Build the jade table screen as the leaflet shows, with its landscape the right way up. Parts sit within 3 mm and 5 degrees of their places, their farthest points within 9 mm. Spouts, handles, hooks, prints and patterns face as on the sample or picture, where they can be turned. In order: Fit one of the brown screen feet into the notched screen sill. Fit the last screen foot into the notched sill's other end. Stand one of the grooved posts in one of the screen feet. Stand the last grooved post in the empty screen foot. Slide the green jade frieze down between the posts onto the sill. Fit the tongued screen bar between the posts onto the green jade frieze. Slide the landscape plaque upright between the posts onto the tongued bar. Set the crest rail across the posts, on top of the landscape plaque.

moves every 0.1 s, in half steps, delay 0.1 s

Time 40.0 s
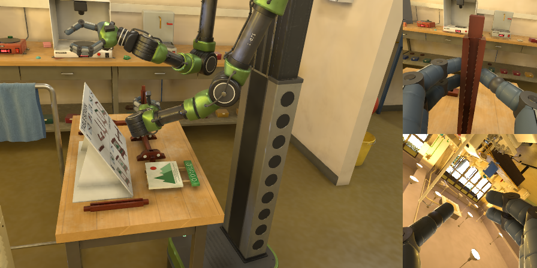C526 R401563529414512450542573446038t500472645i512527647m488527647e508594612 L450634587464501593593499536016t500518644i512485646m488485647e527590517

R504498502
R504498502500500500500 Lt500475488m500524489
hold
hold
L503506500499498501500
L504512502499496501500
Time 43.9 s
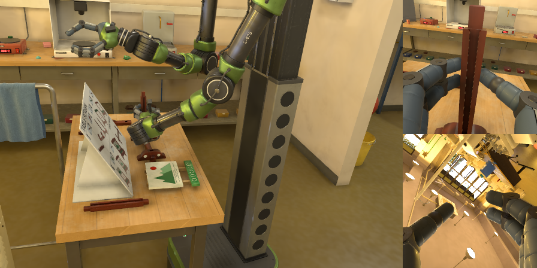C526 R403565530416513448543576450038t500472645i512527647m488527647e510594614 L450643587462501592592500538017t500518644i512484646m488484647e522588518

R549556518535468506500 L508484482t500502500i500496500m500496500
R551556518537468505500 L518472463t500508500i500490500m500489499
R553556517537468505500 L521466446499498499500t500510501i500490500
R555554513538468504500 L521468436497496494500t500507501
R553552511537468502500 L514486429495492486500t500502501
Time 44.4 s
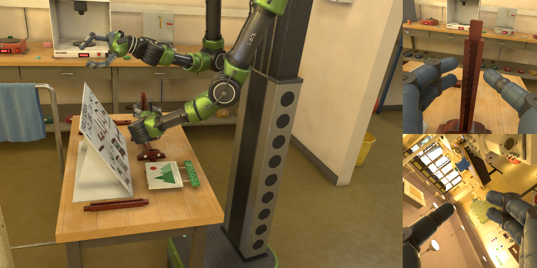C526 R412577533428524435547586480038t500472645i512527647m488527647e521593625 L451639583461502592592500539034t500527645i512476647m488475646e528591516

R553548511538470501500 L506506422491488475500
R552546513537470499500 L498522416488484468500
R552544510538472498500 L494530412485480462500
R551540508540472497500 L494534409484478461500
R551540508540472497500 L495534408482478459500
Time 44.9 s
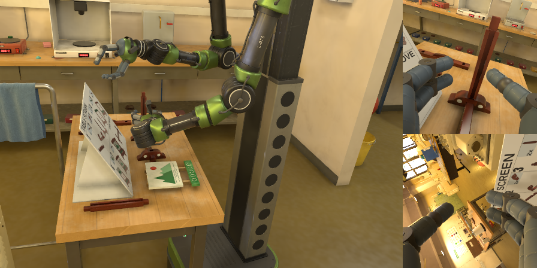C526 R424588535443543430547587515038t500472645i512527647m488527647e530591631 L452641566455516588587487547040t500529646i512472647m488472646e537593512

R551538508540472494500 L496532409481478461500
R551536506540472494500 L499530409481478461500
R551534506540472494500 L499526409479478462500
R548532505539474495500 L502524409479476462500
R542530505536476495500 L505522412479476462500
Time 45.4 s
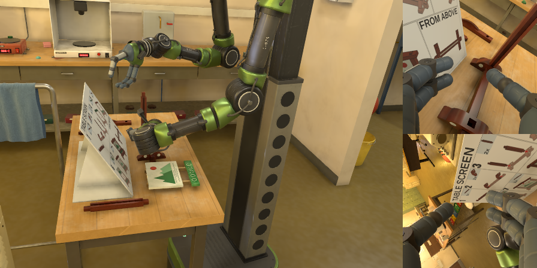C526 R435597537459565436543576549038t500472645i512527647m488527647e533590631 L451648546450541576572471563040t500529646i512472647m488472646e542594510

R535524503529480496500 L509520414481474464500
R524514503519488497500 L509516414479474465500
L512514414479474465500
L513512416478474463500
L516510416478474463500
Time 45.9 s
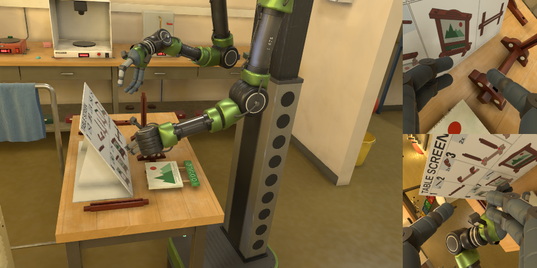C526 R441602538468577445538563568038t500472645i512527647m488527647e532590631 L452653526452565559550465579040t500529646i512472647m488472646e545594510

L517508417479474465500
L519506419478474466500
L517506420478472466500
L517506420476472468500
L517506423476472468500
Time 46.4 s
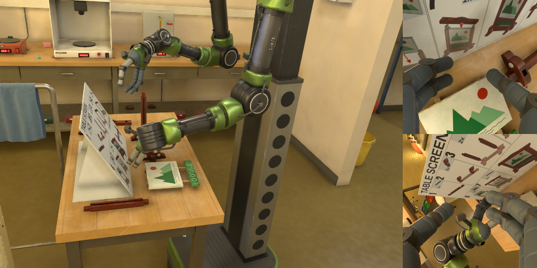C526 R441602538469578445538563568038t500472645i512527647m488527647e532590631 L456656508462584539524468592040t500529646i512472647m488472646e547594509

L517506423476472468500
L517506426476472468500
L515508427476470468500
L514510429476470468500
L510510430478472469500
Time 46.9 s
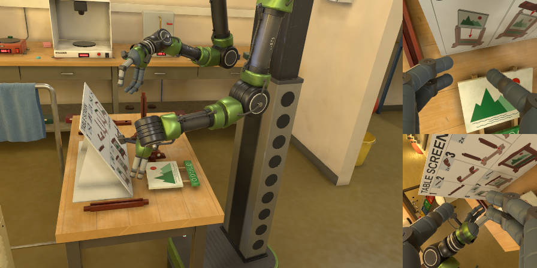C526 R441602538469578445538563568038t500472645i512527647m488527647e532590631 L459658491478596517498482598040t500529646i512472647m488472646e545594508

L509512433476472470500
L508518440479474473500
L505526455481480479500
L503534470488488487500
L502526485493494493500
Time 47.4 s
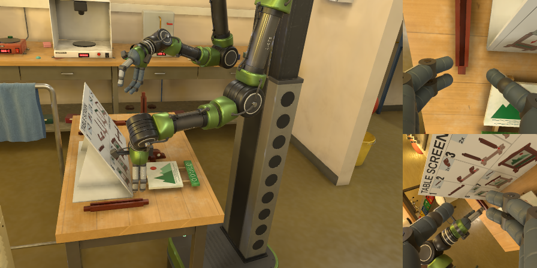C526 R441602538469578445538563568038t500472645i512527647m488527647e532590631 L461662477498600499476500597040t500529646i512472647m488472646e540593504

L503514495
hold
hold
hold
L500510500t500497500i500503500m500503500
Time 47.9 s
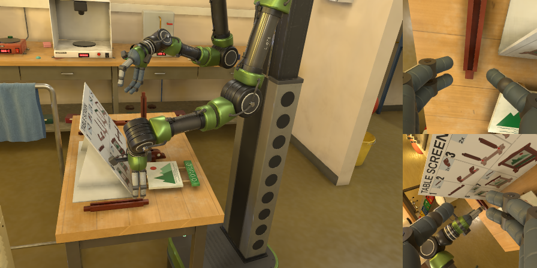C526 R441602538468578445538563568038t500472645i512527647m488527647e532590631 L462665474501600497474504596040t500529646i512472647m488472646e538593503

L500524500t500495499
L497538500t500498500
L497546500t500494498i500504499m500503499
L499548501t500501500i500501500m500500501
L500544500
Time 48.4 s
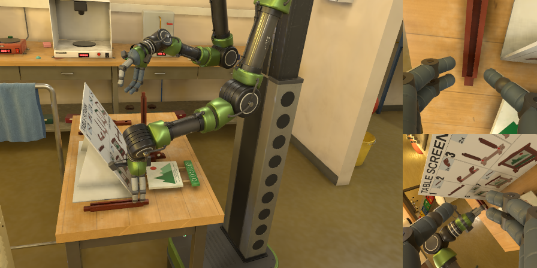C526 R441602538469578445538563568038t500472645i512527647m488527647e532590631 L461671474501600497474504596033t500525645i512475646m488475646e537592502

L503530500m500499501
hold
Li500499500
hold
hold
